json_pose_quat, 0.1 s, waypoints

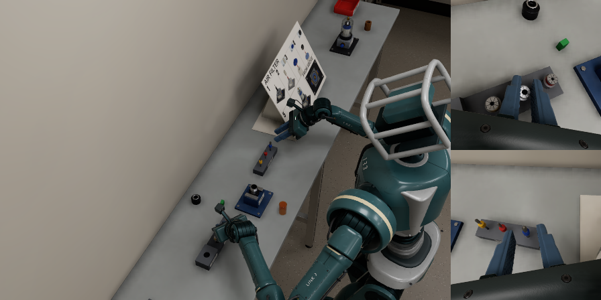R 538 -135 106, 62 39 -68, 54 -84 0, 30. L 484 283 49, 65 -27 -71, -38 -92 0, 15. Base. Camera -209 1053 1549, 44 -52 -74, -79 -61 -5
{"right": {"position": [0.538, -0.135, 0.106], "rotation": [0.111, -0.880, -0.259, -0.383], "gripper": 0.030}, "left": {"position": [0.484, 0.283, 0.049], "rotation": [0.075, 0.908, -0.181, 0.371], "gripper": 0.015}, "base": [0.000, 0.000, 0.000]}

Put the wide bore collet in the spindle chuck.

{"right": {"position": [0.538, -0.136, 0.106], "rotation": [0.118, -0.879, -0.256, -0.385]}, "left": {"position": [0.483, 0.277, 0.085], "rotation": [0.078, 0.907, -0.183, 0.372], "gripper": 0.000}}
